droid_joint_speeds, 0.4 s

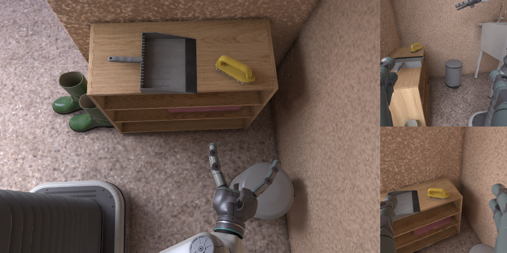R joints -23 -10 76 123 79 -59 34, 194 -676 1012, 90 -31 -29, -34 -94 -3, 126, tips 0 -75 146, 12 74 147, -12 74 147. L joints 15 17 -16 66 106 -90 -18, 431 90 863, -14 -99 -7, -99 15 -8, 126, tips 0 75 145, 12 -74 147, -12 -74 147. Torso joints 398. Camera 88 -535 1676, 27 -3 -96, -4 -100 2

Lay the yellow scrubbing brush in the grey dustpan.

[-0.06, 0.01, -0.03, 0.01, 0.08, 0.07, 0.00, 0.00, 0.000, 0.000, 0.000, 0.000, 0.000, 0.000, 0.000, 0.000, 0.000, -0.03, -0.04, 0.09, 0.08, -0.08, -0.04, 0.03, 0.00, 0.000, 0.000, 0.000, 0.000, 0.000, 0.000, 0.000, 0.000, 0.000, -0.087]
